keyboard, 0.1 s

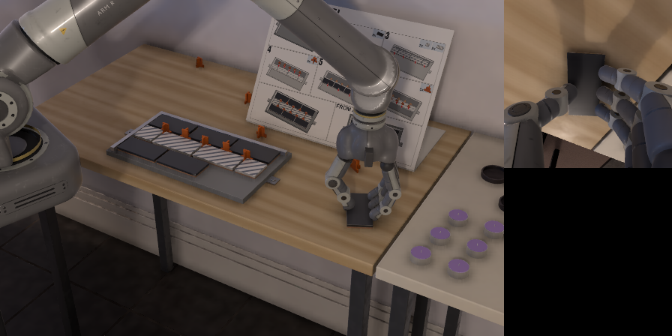R 198 876 1184, 0 100 0, 100 0 -8, 26, tips 0 -27 176, 30 22 178, 0 22 178, -30 22 178. Base. Camera 906, -1 56 83, 100 2 0

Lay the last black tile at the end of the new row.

> x15 thumb 0 3 -1 index 0 -2 0 middle 0 -1 -1 ring 0 -1 -1
